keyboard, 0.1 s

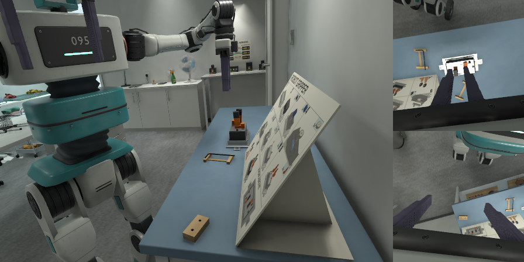R -261 -11 492, 0 100 0, 62 0 78, 128. L 99 137 884, -2 100 0, 24 0 97, 25. Base. Camera 351, -3 32 95, 99 10 0

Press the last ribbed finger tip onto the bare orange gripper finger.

L> a18 f1 s5
